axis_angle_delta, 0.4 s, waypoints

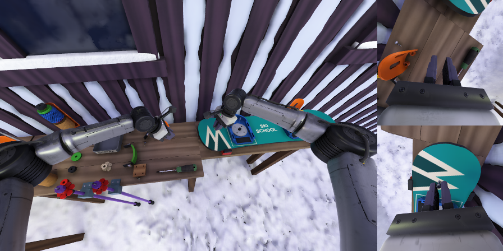R 577 -192 136, -5 24 -97, 92 39 5, 10. L 554 49 140, 9 -48 -87, -93 -34 9, 16. Base. Head -6 55. Camera 232 -7 661, 57 -6 -82, -11 -99 0

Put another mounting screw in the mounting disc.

right position: 3.5 -9.6 -2.6; rotation: -0.42 -0.20 0.89 21.6; gripper: 0.0
left position: 2.3 9.0 -2.6; rotation: 0.43 0.30 0.85 32.7
base: 0.0 -0.1 0.0
